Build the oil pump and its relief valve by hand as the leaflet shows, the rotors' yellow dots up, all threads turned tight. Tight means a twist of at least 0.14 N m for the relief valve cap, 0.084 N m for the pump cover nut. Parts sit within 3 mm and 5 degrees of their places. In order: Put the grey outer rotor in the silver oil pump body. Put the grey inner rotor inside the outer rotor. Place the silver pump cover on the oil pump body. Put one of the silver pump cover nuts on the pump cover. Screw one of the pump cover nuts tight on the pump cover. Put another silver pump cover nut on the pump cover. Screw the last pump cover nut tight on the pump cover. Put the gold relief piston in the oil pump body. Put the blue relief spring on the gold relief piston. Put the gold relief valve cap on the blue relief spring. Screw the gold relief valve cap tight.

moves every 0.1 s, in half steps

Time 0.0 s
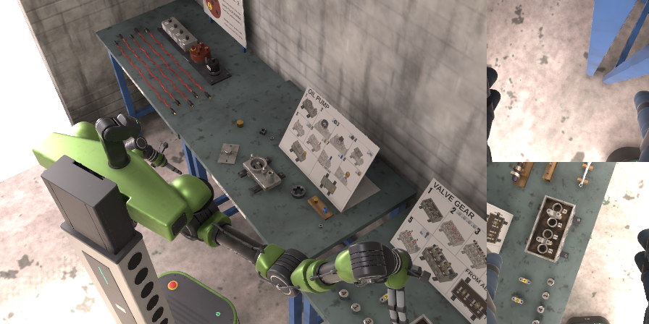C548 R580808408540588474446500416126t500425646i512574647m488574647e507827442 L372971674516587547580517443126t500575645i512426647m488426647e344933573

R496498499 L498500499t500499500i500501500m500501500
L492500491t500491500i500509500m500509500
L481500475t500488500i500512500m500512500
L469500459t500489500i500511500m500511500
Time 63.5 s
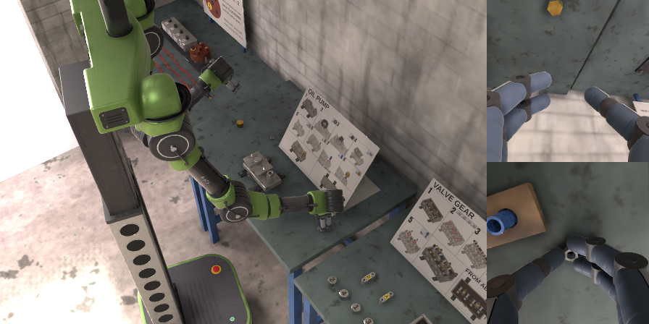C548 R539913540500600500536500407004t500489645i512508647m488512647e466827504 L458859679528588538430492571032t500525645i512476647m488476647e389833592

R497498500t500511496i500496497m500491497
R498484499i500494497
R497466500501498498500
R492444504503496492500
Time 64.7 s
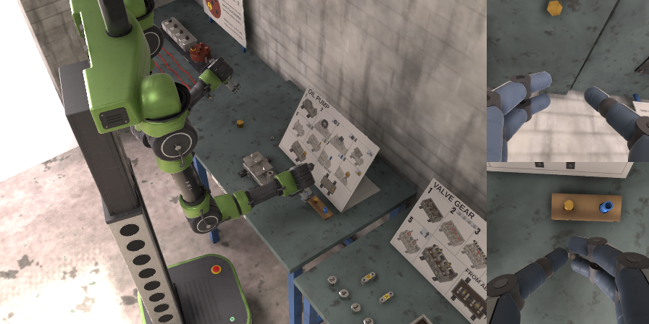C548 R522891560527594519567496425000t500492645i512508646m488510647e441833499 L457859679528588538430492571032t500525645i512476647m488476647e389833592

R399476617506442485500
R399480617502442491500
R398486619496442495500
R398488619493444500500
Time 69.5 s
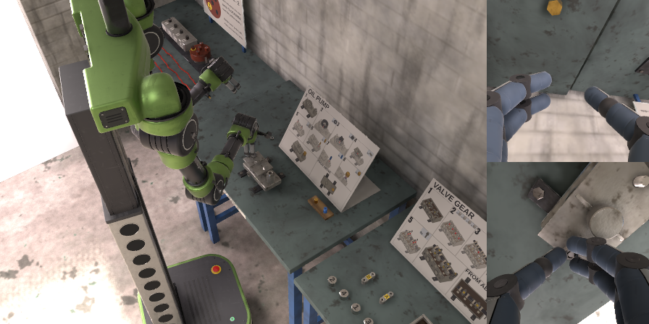C548 R477897619500600500481500402001t500490646i512507646m488508646e443829522 L457859679528588538430492571032t500525645i512476647m488476647e389833592

R498482493500418500500t500498500i500502500m500502500
R496488495500386500500t500496500i500504500m500505500
R496492499500366500500t500495500i500505500m500505500
R496494502502356501500t500494500i500505501m500504501
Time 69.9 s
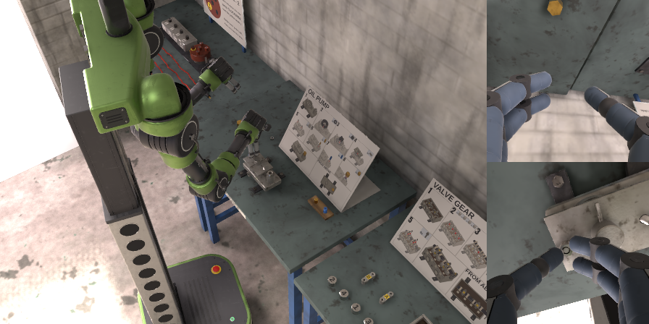C548 R476895618501600498540498408008t500486646i512511646m488512645e446828524 L457859679528588538430492571032t500525645i512476647m488476647e389833592

R497496500502352501500t500497500i500504501m500503501
R496496499503350502500i500503501
R497498498503350502500
R497504498500352503500
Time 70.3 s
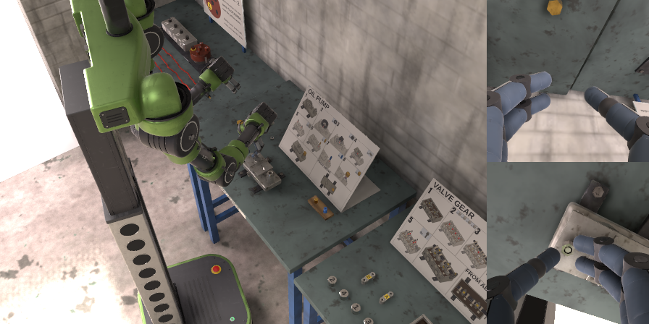C548 R476895618502600500594499465013t500484646i512514647m488514646e453823535 L458859679528588538430492571032t500525645i512476647m488476647e389833592

R498514496500352503500i500501500m500501500
R496516495499352502500
R496510495499352502500
R496502495500352500500
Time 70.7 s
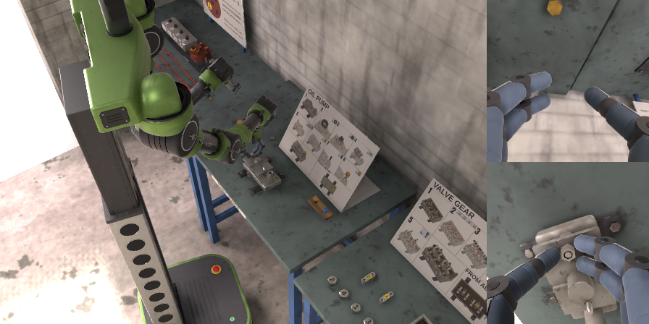C548 R477898618501600501590498543014t500484646i512515647m488515646e458813549 L458859679528588538430492571032t500525645i512476647m488476647e389833592

R498496493501352498500
R496492492509364492500
R497486490518382483500
R496482489527396478500
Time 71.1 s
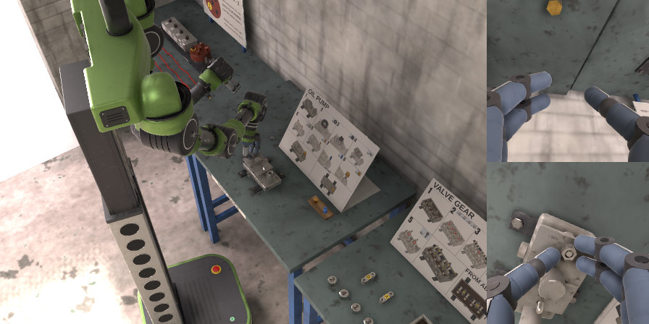C548 R477897618504600509540491591014t500484646i512515647m488515646e455811553 L457859679528588538430492571032t500525645i512476647m488476647e389833592

R498480489519408482500
R498484493500416493500
R501490498480422500500
R502496504469424504500
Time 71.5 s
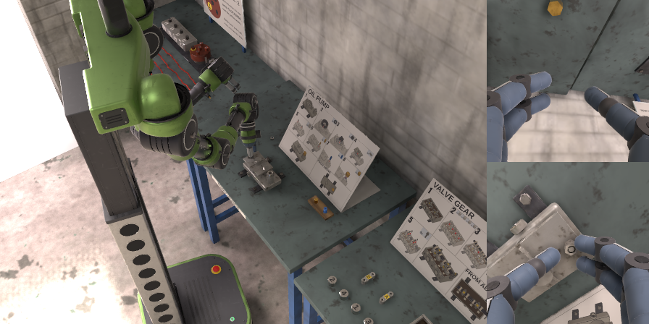C548 R477895617503599511494489599014t500484646i512515647m488515646e449817547 L457859678528588538430492571032t500525645i512476647m488476647e389833592

R504498505472412501500
R500498503480390500500
R500498500490372497500
R501496496494360498500
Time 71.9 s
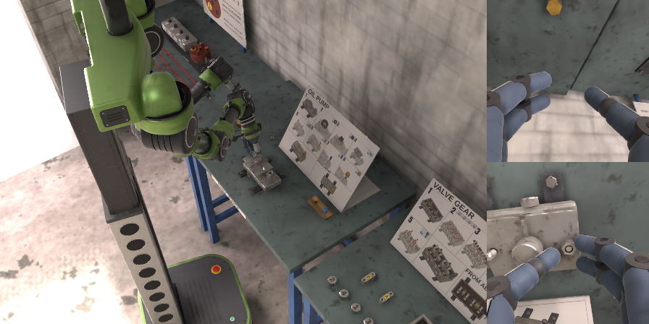C548 R477895618499600501440499580014t500484646i512515647m488515646e448814552 L458859679528588538430492571032t500525645i512476647m488476647e389833592

R499504494497354498500
R501514496500352497500
R501518498500352497500
R500514500500352497500
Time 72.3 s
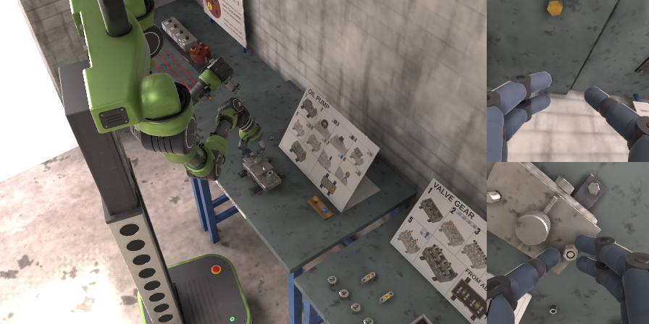C548 R477897618499600500401499514014t500484646i512515647m488515646e443822540 L457859679528588538430492571032t500525645i512476647m488476647e389833592

R500506500500352497500
R498500499501352498500
R500496500502380497500
R501496498504422498500
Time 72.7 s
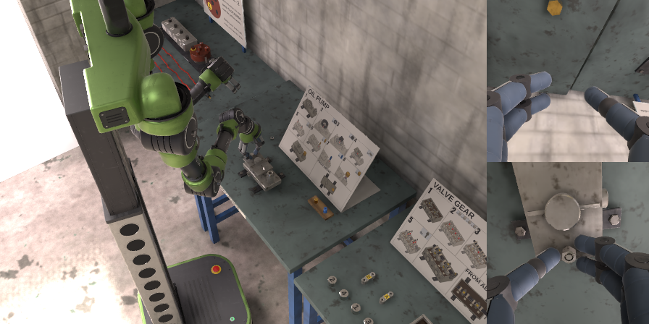C548 R477897618500600499417499444014t500484646i512515647m488515646e441828527 L457859679528588538430492571032t500525645i512476647m488476647e389833592

hold
hold
hold
hold
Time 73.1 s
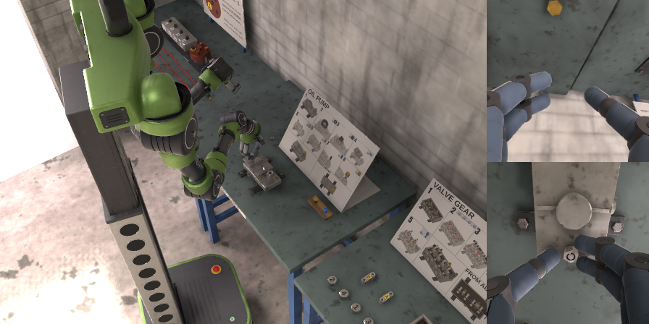C548 R477897619500600500424500435014t500484646i512515647m488515646e441829525 L457859679528588538430492571032t500525645i512476647m488476647e389833592

Rt500502500i500499500
R498500499t500506500i500495500m500496500
R497500500500502500500
R497500500500504500500t500506500i500495500m500496500
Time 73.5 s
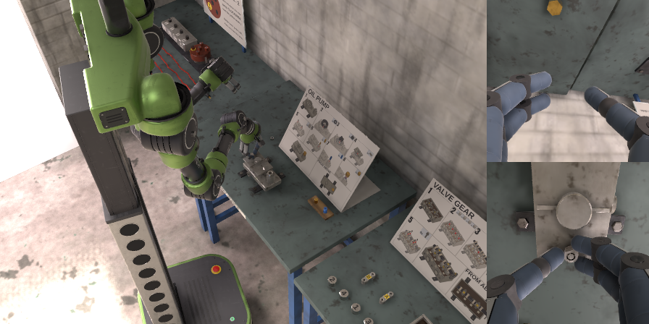C548 R477898619500600500424500435007t500488646i512511647m488513647e441829525 L457859679528588538430492571032t500525645i512476647m488476647e389833592

R498500499500512500500t500501500i500495500m500501500
R497500498500546500500t500502499i500499500m500499500
R498500496500588500500t500505498i500497499m500497499
R498498496500622500500t500509496i500496497m500494498
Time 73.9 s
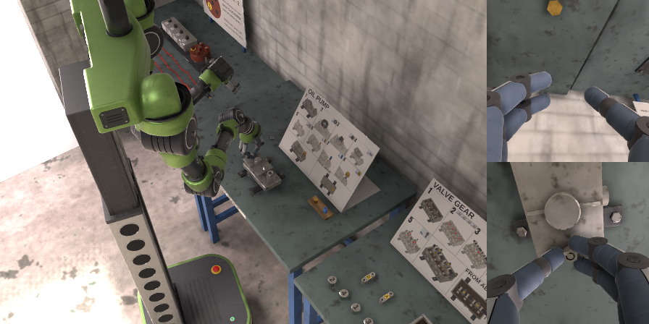C548 R477898619499600500409499458005t500489646i512509647m488512646e441828527 L458859679528588538430492571032t500525645i512476647m488476647e389833592

R499498494501640498500i500496498
R499498494500646497500i500496498m500496498
R498496496500648497500t500509496i500495498
R496496495498650499500m500497499
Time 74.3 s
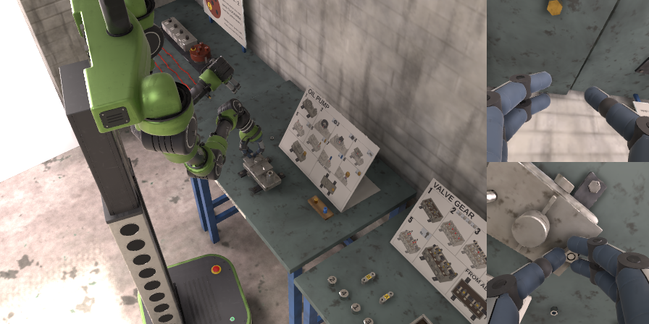C548 R477898618499600501403499525002t500490645i512508646m488509645e443822540 L458859679528588538430492571032t500525645i512476647m488476647e389833592

R496496495498650499500
R496496495498650499500
R495496496500650500500
R495496496502650501500
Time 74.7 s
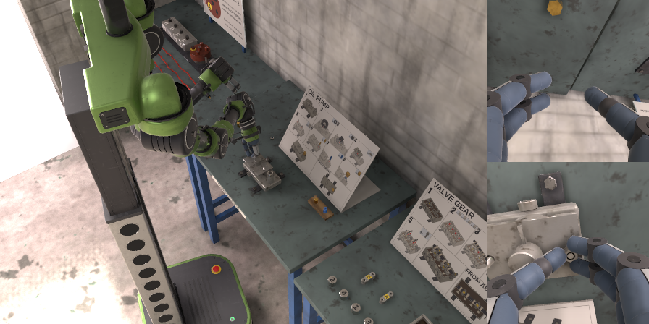C548 R477898618501600502459499591001t500490645i512508646m488509645e448812554 L457859679528588538430492571032t500525645i512476647m488476647e389833592

R495496496503650502500
R494496498503648502500
R496496499502648504500
R496496499501650506500
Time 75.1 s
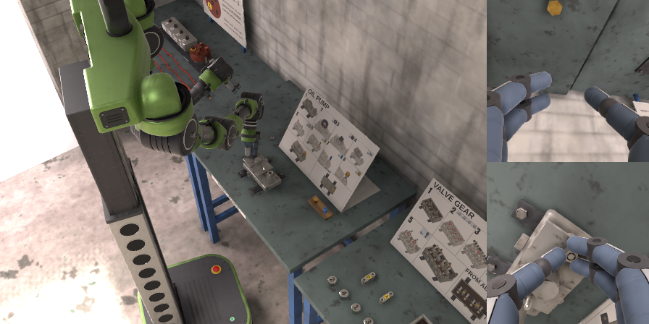C548 R476898618502600503536497593001t500490645i512508646m488509645e455807558 L457859679528588538430492571032t500525645i512476647m488476647e389833592

R497496500498650506500
R498496503498650506500
R499496502498650506500
R499496502499650504500
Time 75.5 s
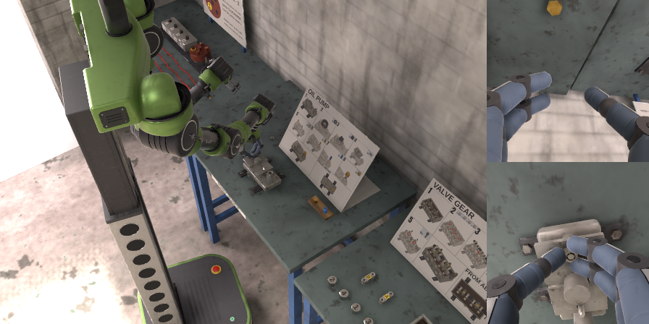C548 R476898618502600500592498539001t500490645i512508646m488509645e458810552 L457859679528588538430492571032t500525645i512476647m488476647e389833592

R499496502502650504500
R500496503503650502500
R502496501503650502500
R502496501503652502500
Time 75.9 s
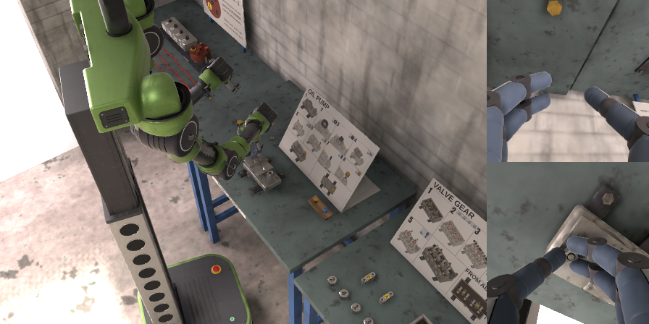C548 R476898619501600499592498461001t500490645i512508646m488508645e455820539 L457859679528588538430492571032t500525645i512476647m488476647e389833592

R503496500504652501500
R501498498504652501500
R502498497506650499500
R502498497506644499500
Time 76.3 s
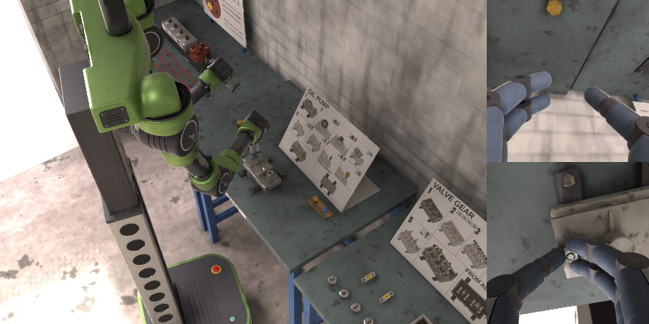C548 R476898619500600498535498406001t500490645i512507645m488509645e448827527 L457859679528588538430492571032t500525645i512476647m488476647e389833592

R501498498506636499500
R501496498506606499500
hold
hold
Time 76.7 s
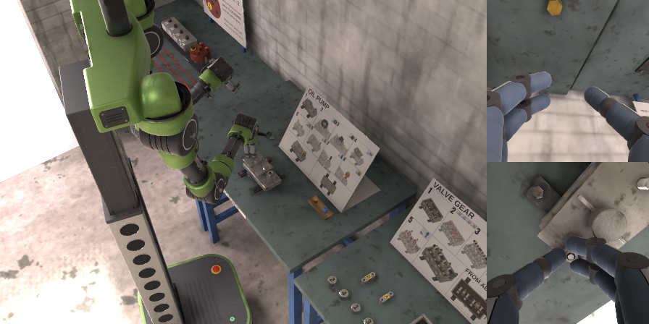C548 R477898619500600499483499401001t500490645i512507645m488509645e444829522 L458859679528588538430492571032t500525645i512476647m488476647e389833592

R498498499504512498500
hold
hold
hold
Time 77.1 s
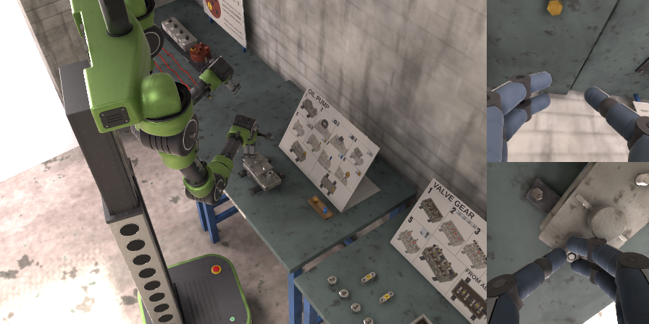C548 R477898619500600500480500402001t500490645i512507646m488509646e443829522 L458859679528588538430492571032t500525645i512476647m488476647e389833592

R498488496500498500500t500507497
R498480496500490500500t500503499i500498500m500499500
R498478496500456500500t500499500i500501500m500501500
R496482495500418500500t500498500i500501500m500502500
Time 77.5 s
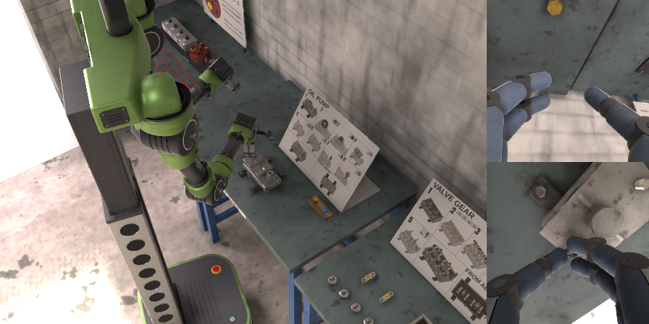C548 R477896619500600500491500400001t500491645i512507646m488510646e443829521 L458859679528588538430492571032t500525645i512476647m488476647e389833592

R496490495500384500500t500496500i500504500m500504500
R497494500500364500500t500495500i500506500m500504500
R499494502502354501500t500496500
R498496503502350501500t500497501i500504501m500502501
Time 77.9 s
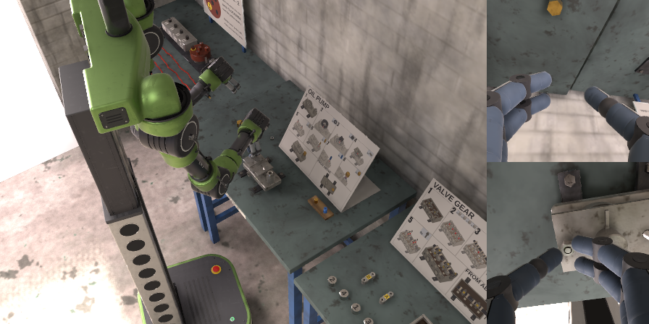C548 R476895618501600498549498413010t500486645i512512646m488513646e448827527 L457859679528588538430492571032t500525645i512476647m488476647e389833592

R497496500503350502500
R496496499502350504500m500501501
R496504495500350503500t500499500i500501500
R496514495500350503500
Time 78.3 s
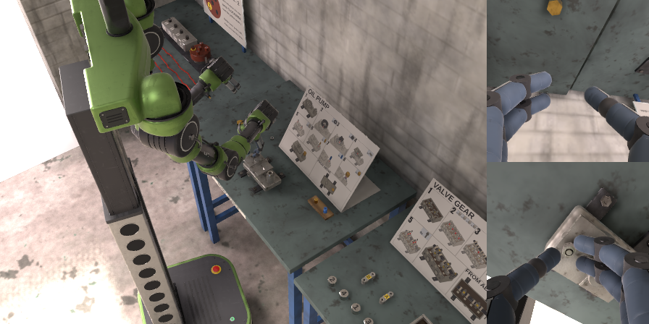C548 R476896619501600500599499486013t500484646i512514647m488515647e455820539 L457859679528588538430492571032t500525645i512476647m488476647e389833592

R496516495499352502500
R496508495500352500500
R496500495501352498500
R498496493502352497500
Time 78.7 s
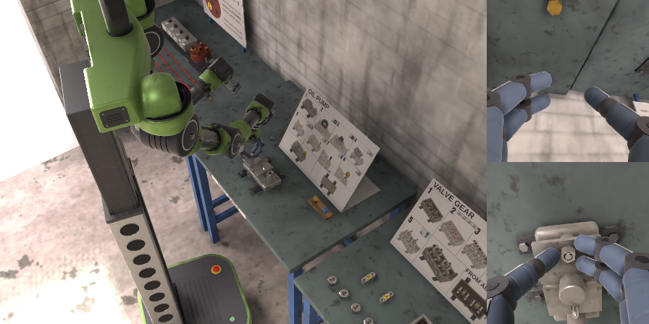C548 R477898618502600502579497561014t500484646i512515647m488515647e458810553 L458859679528588538430492571032t500525645i512476647m488476647e389833592

R498492493509362492500
R497486490516378485500
R496482489523392480500
R499482492510390487500
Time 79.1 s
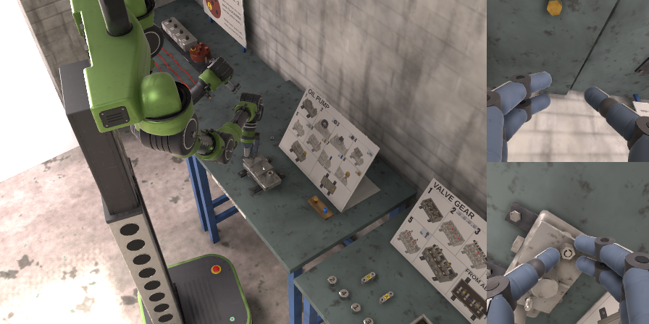C548 R476896618505599513524486596014t500484646i512515647m488515647e452814550 L457859679528588538430492571032t500525645i512476647m488476647e389833592

R501486498482376497500
R503490502468364499500
R504494505471356498500
R502496501482352497500
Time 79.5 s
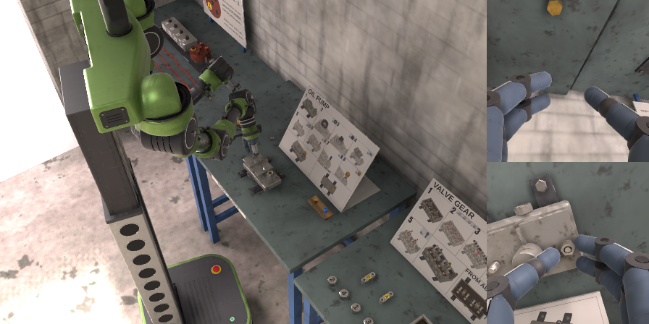C548 R477895618500600504463496593014t500484646i512515647m488515647e449813553 L458859679528588538430492571032t500525645i512476647m488476647e389833592

R501498496491352498500
R500504493497350498500
R500514493498350496500
R500516497500350497500
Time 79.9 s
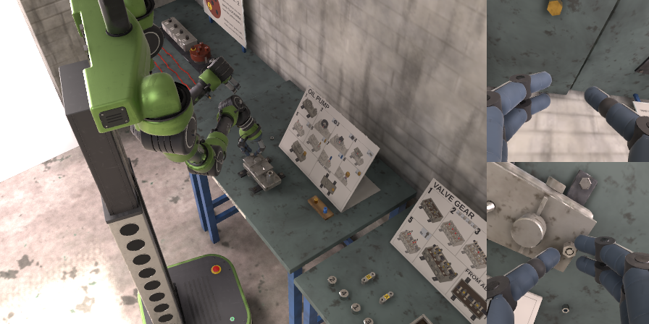C548 R477897618499600500404499528014t500484646i512515647m488515647e444821542 L457859679528588538430492571032t500525645i512476647m488476647e389833592

R500512500500350497500
R499506502501350498500
R500502500502352497500
R500498500504384498500
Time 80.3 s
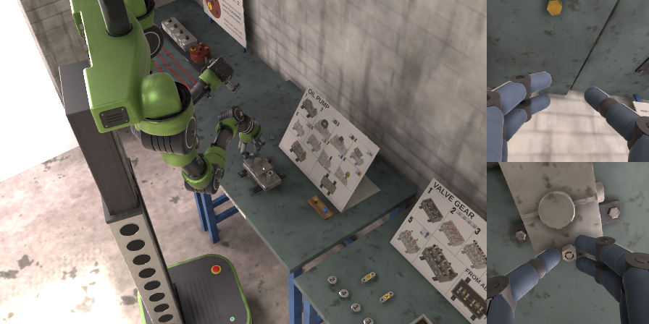C548 R477898619499600499409498459014t500484646i512515647m488515647e441827529 L457859679528588538430492571032t500525645i512476647m488476647e389833592

R501496498505428496500
R501496498504466498500
hold
hold
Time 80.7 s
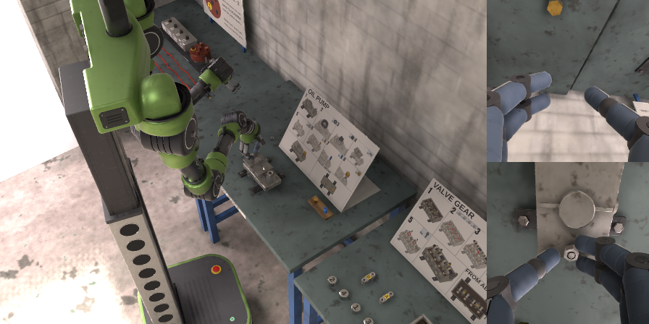C548 R477898619500600500426500433014t500484646i512515647m488515647e441829525 L457859679528588538430492571032t500525645i512476647m488476647e389833592

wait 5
R498498496
hold
hold
hold
R498500496t500505500i500495500m500495500
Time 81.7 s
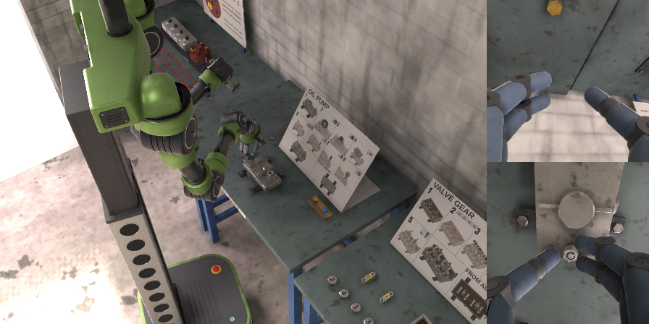C548 R477898619500600500426500432014t500484646i512515647m488515647e441829524 L457859679528588538430492571032t500525645i512476647m488476647e389833592

R498500496500502500500
Rt500505500i500495500m500495500
R498500496500510500500t500501500i500495500m500499500
R498500496500548500500i500495500
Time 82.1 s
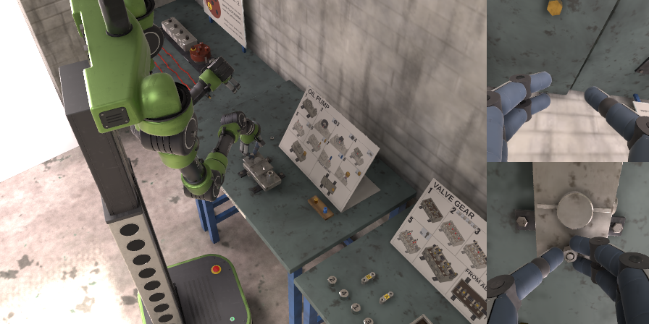C548 R477898619500600500425500434006t500487646i512510647m488511647e441829524 L457859679528588538430492571032t500525645i512476647m488476647e389833592

R498500496499590502500i500495500
R498500496500624500500t500505498i500499499m500497499
R500498497498640499500t500508497i500498498m500494498
R501498496500646497500t500511496i500496497m500492497
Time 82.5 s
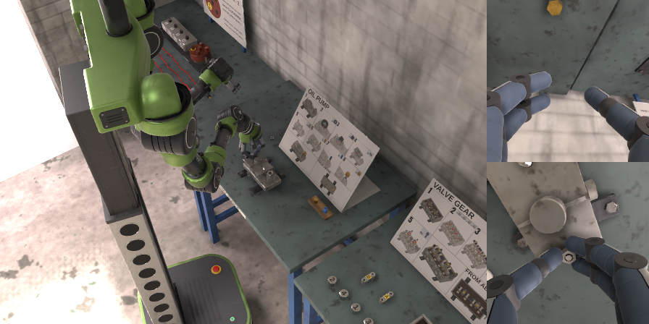C548 R477898618499600500402499482004t500487646i512506646m488510647e442826532 L458859679528588538430492571032t500525645i512476647m488476647e389833592

R499496494500648497500t500510496
R498496493500650497500
R498496493498650499500
R496496495498650499500
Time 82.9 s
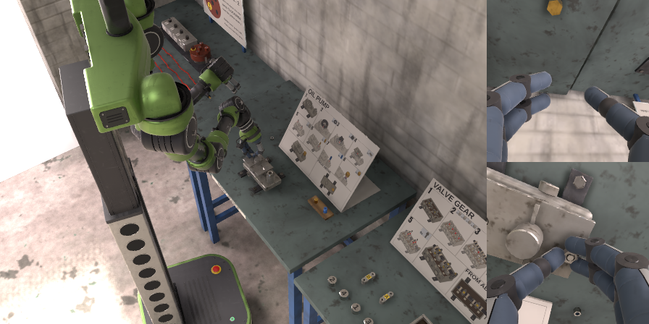C548 R477898618499600501413499550001t500489645i512506645m488509646e445818546 L458859679528588538430492571032t500525645i512476647m488476647e389833592

R496496495500650500500
R495498494502650501500t500507497m500496498
R495498494503650502500t500508497m500496498
R495498494503650502500m500495498
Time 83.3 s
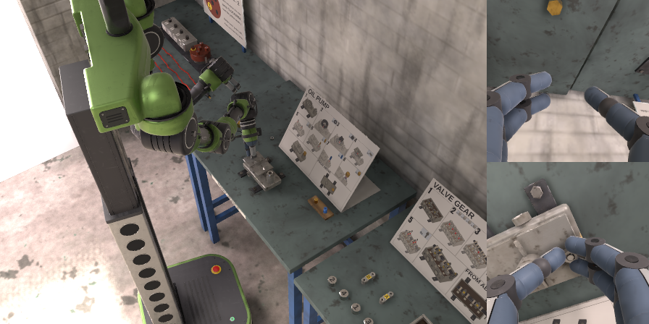C548 R476898618501600502486498599001t500489645i512506645m488508646e451809557 L458859679528588538430492571032t500525645i512476647m488476647e389833592

R495496496502650504500
R495496496499650504500
R496496499496650505500
R496498499496650505500
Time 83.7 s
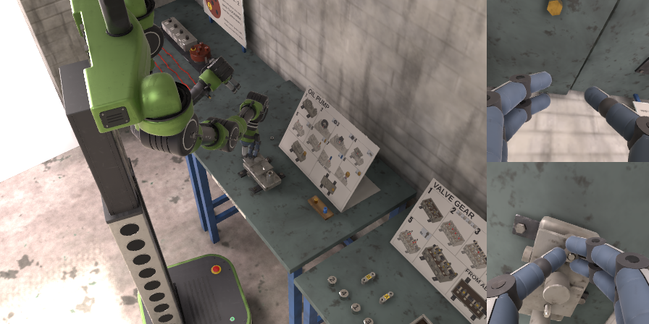C548 R476898618502600502562497579001t500490645i512507646m488509646e457808556 L457859679528588538430492571032t500525645i512476647m488476647e389833592

R498498499496648505500
R498498499499648504500
R498498499500650503500
R498498499500650503500
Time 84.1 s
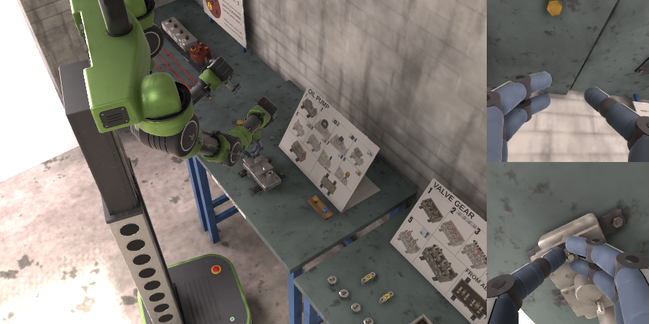C548 R476898618501600500599499511001t500490645i512507646m488508646e457815546 L457859679528588538430492571032t500525645i512476647m488476647e389833592

R498498499502650501500
R500498497502650501500
R500498497502650501500
R499500494503650500500
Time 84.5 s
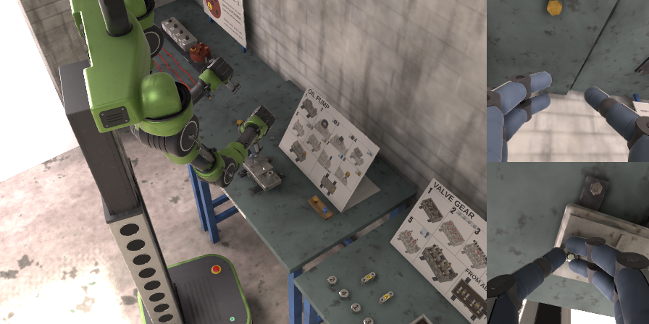C548 R476898619501600498577498436000t500490645i512507646m488508646e452824532 L457859679528588538430492571032t500525645i512476647m488476647e389833592

R501500496503650500500
R501498496504644498500
R500498497504638498500
R500498497505606496500
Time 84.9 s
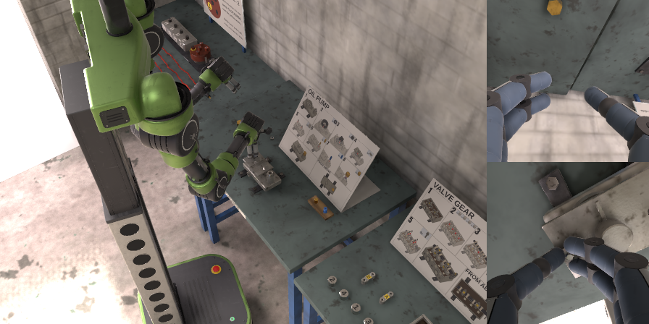C548 R477898619499600498508498400000t500489645i512505645m488508646e445829524 L458859679528588538430492571032t500525645i512476647m488476647e389833592

hold
R497498498504530498500
hold
hold
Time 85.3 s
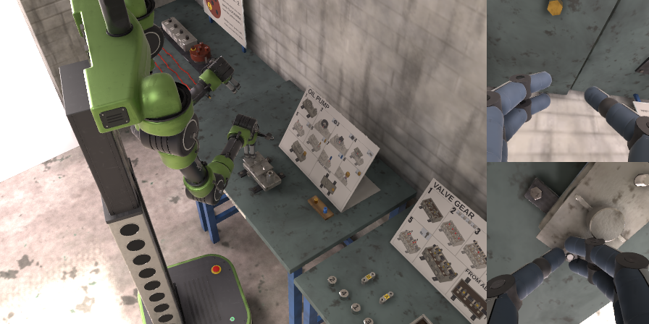C548 R477898619499600500480500402001t500489645i512506645m488508646e443829522 L458859679528588538430492571032t500525645i512476647m488476647e389833592

hold
hold
R498490496500496497500t500507497i500497499m500496498
R496482495500488497500t500503499i500499500m500498500
R496480495498454499500t500499500i500500499m500501500
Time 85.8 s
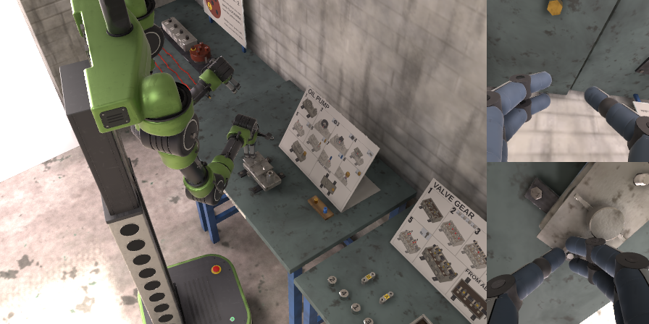C548 R477898619499600500481500402001t500489645i512507646m488508646e443830521 L458859679528588538430492571032t500525645i512476647m488476647e389833592

R496482495498416499500t500498500i500501499m500502500
R498490496498384499500t500496500i500503500m500504500
R497494500503364500500t500495500i500506501m500506500
R499496502503356502500i500506501
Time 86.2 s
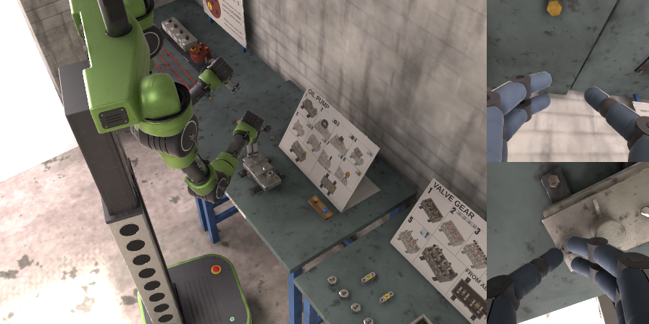C548 R476896618500600498523498403005t500487645i512508645m488510646e446828524 L457859679528588538430492571032t500525645i512476647m488476647e389833592

R497496500503352502500i500505501m500504500
R496496499503350502500i500504501m500502501
R496496499502350501500
R497504498502350501500
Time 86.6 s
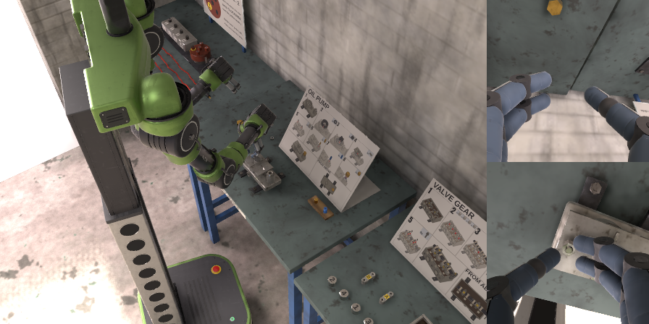C548 R476896618501600499590499457013t500484645i512514647m488515647e453823535 L458859679528588538430492571032t500525645i512476647m488476647e389833592

R496514495500350503500
R496514495500350503500
R496508495499350502500
R496502495501350498500
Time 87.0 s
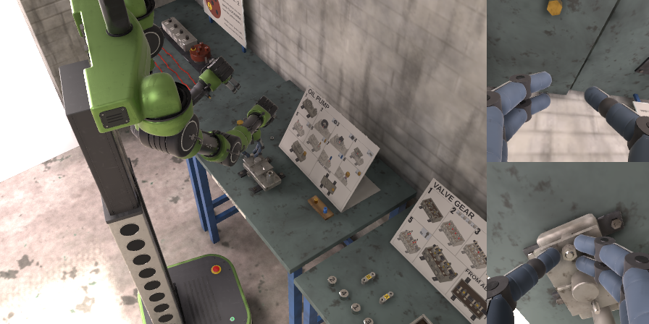C548 R476898618501600501594498535014t500484645i512515647m488515647e458813550 L457859679528588538430492571032t500525645i512476647m488476647e389833592

R498498493502352497500
R496492492510362490500
R497484490518376483500
R496480489523386480500
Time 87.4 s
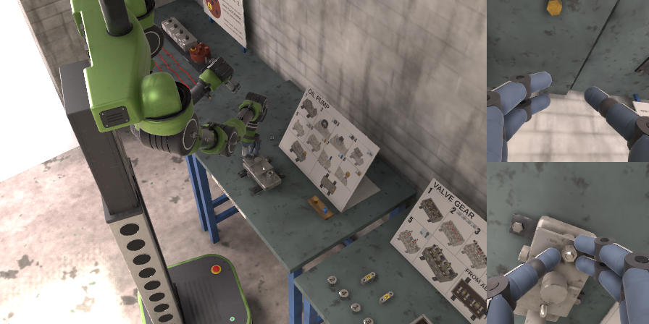C548 R476898618503600507543492590013t500484645i512515647m488515647e454811553 L457859679528588538430492571032t500525645i512476647m488476647e389833592

R500480493504382488500
R502486497478370499500
R503492502468360499500
R502496504474354498500
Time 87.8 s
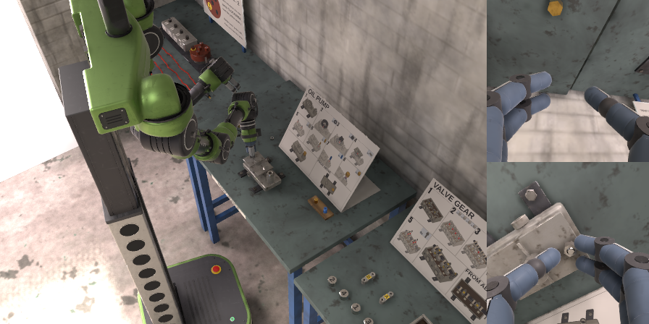C548 R477895618501600507478494597013t500484645i512515647m488515647e449813552 L457859678528588538430492571032t500525645i512476647m488476647e389833592

R500498500484352498500
R501498496492352497500
R500506493497352498500
R502514494500350497500
